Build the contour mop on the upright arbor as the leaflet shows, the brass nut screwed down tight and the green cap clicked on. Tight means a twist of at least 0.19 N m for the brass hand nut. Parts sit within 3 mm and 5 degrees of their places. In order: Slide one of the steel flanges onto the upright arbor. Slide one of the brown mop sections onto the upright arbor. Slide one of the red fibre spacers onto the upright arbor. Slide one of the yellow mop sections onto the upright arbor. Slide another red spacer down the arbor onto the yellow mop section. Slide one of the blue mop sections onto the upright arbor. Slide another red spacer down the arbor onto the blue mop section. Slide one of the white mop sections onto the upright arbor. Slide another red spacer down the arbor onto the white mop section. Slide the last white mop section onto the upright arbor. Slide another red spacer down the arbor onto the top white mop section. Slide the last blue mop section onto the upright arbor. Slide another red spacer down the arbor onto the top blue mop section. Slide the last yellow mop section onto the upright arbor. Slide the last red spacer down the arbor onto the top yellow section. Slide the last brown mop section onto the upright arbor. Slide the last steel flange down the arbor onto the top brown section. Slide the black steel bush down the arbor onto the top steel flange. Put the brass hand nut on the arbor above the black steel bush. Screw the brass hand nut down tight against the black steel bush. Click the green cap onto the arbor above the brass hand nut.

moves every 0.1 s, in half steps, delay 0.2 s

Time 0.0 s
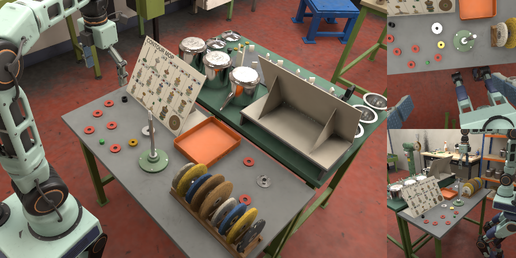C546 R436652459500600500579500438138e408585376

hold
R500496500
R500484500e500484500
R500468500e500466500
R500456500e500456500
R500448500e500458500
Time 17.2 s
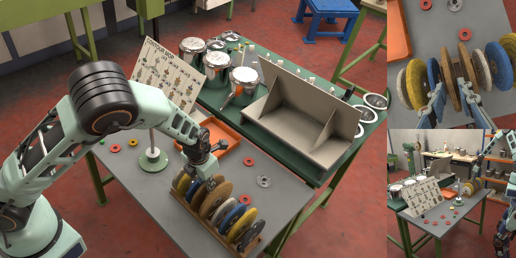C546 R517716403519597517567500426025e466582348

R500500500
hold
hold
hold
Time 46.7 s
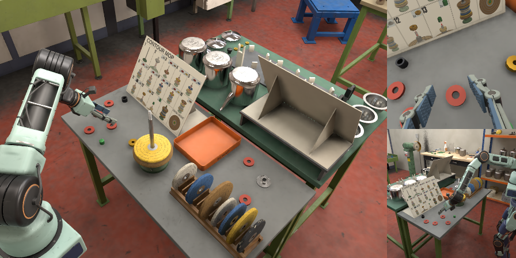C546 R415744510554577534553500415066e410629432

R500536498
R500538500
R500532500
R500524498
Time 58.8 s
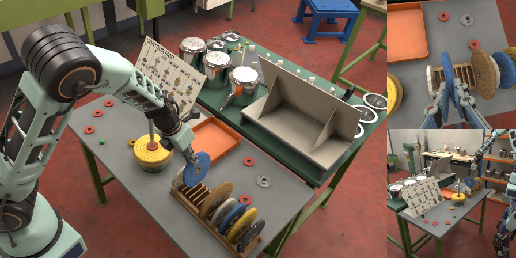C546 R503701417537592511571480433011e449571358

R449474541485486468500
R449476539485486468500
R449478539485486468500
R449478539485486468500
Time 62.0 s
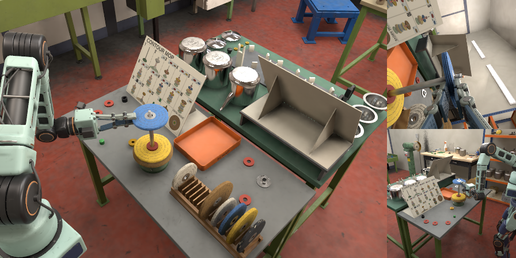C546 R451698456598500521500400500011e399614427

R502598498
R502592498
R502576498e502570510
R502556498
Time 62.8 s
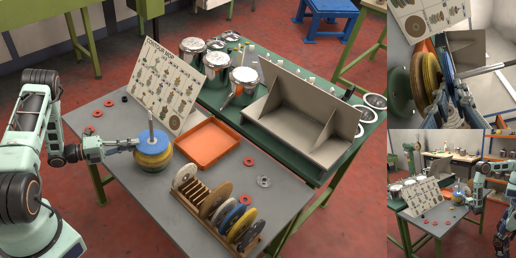C546 R451731457598499522499400500011e396645434

hold
R502498500498502500515
R498496498498502500506
R481494496
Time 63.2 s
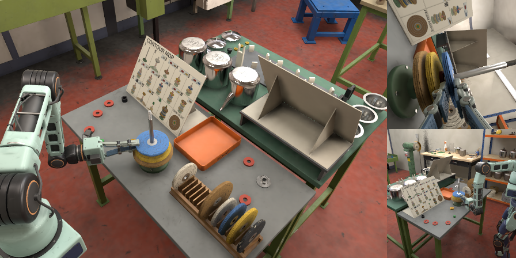C546 R451732457598500522500400500011e396645434

R462498494e464498495
R453498491505502503500e454496493
R454500495508502509540e464488493
R457504511515506515540e487484497
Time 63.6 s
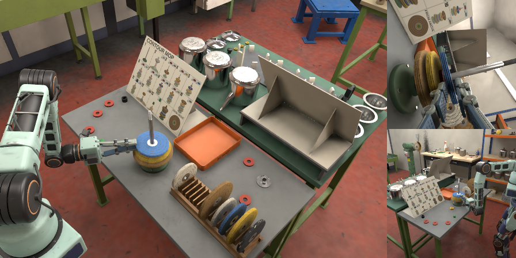C546 R447731456598500521500400501017e393645433

R460506525521508522540e498482498
R460508535524510526540e504478499
R459510539524510526530
R460510541524510528500
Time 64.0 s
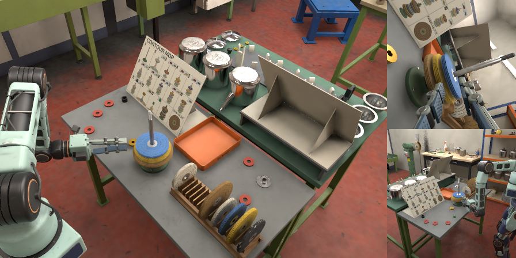C546 R438732457598509518511401489036e389641432

R461512539524508528500
R461510539524508526500
R461510539524508526500
R460510541524508528500
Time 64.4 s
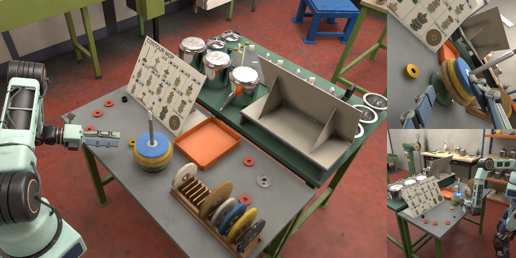C546 R429734466596526514529409470066e390637432

R458510541524508528500
R458510541524510526500e512490500
R460510541524510526500e515494501
R460510541524508528500
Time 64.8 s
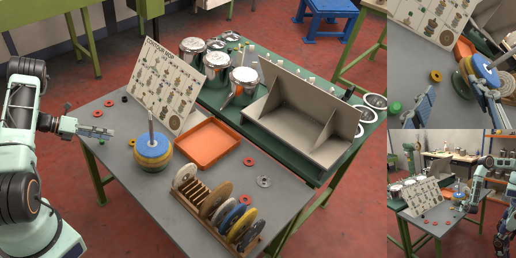C546 R421736474591540514541421454066e391633432

R460510541526508527500
R458510541526508527500
R458510541524508528500
R459508539524508528500
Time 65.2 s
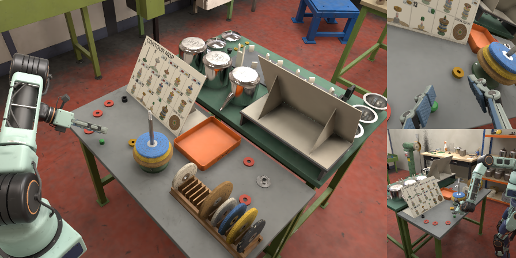C546 R411739484581556516552443436066e393632432

R461508539524508526500
R459510539524508526500e515498501
R458510541524508526500
R463510536524508526500
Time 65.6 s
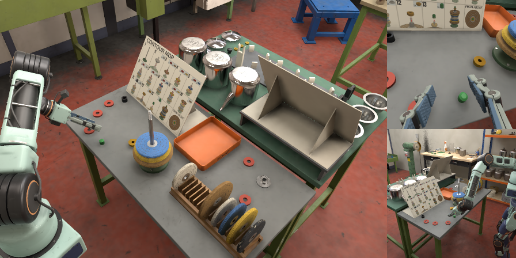C546 R401741493570568523556468424066e394630432

R468510531521508524500
R480508521516506519500
R489508508511504514500
R496506501
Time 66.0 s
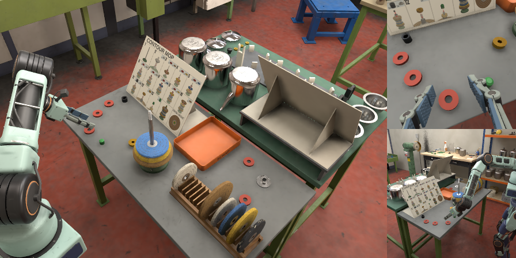C546 R393743501558575531554492417066e396630432

hold
hold
hold
R500512500502500500500
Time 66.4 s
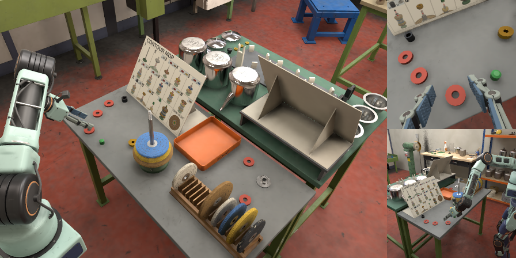C546 R392744502554577534553500415066e397630432

R500524500
R500536500
R502536502
R502532500
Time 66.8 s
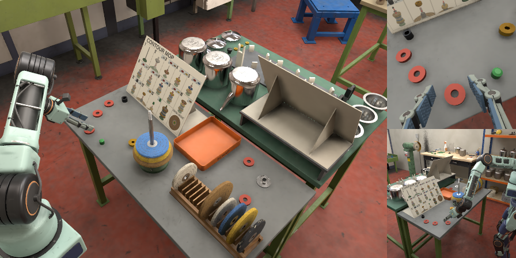C546 R392748502554577534553500415066e396632432

R500522500
R498512498
hold
R500500500
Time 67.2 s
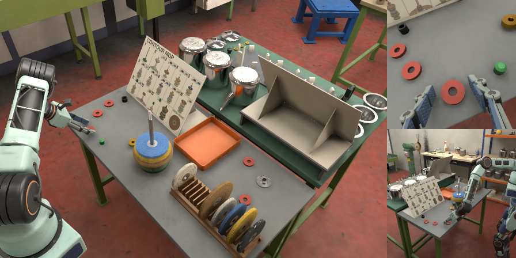C546 R392754502555577534553500415066e395637433

R500500500500500500471
hold
hold
hold
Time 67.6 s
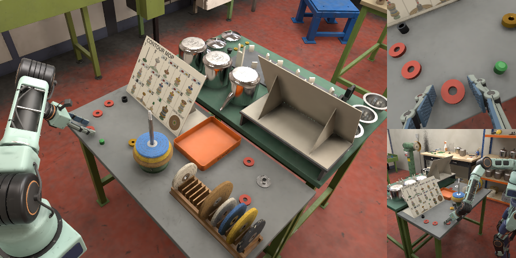C546 R392754502555576534553500415060e395637433

hold
hold
R500496500
R500480500500500500490
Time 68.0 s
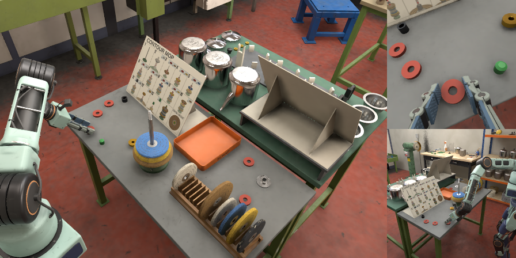C546 R392754502555577534553500415044e395637433

R504460499
R515440493e527448492
R531426483498504500500
R548422474
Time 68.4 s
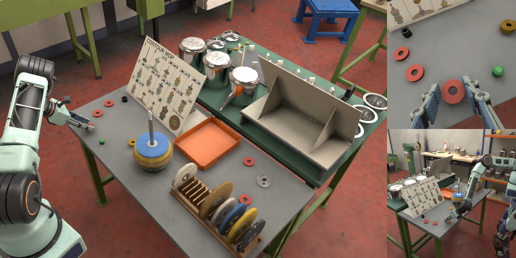C546 R392748502554576535553500415044e396633433

R559426467500506500500
R564430464500506498500
R568430463498506498500
R566430462498506498500e547432462
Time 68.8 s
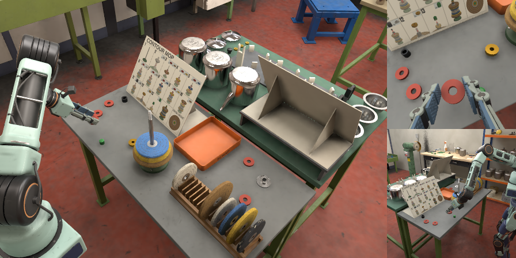C546 R403731496555577534551501414044e405616428

R566430462498506500500
R568432463500506500500
R568432463500506498500
R566432462498506498500
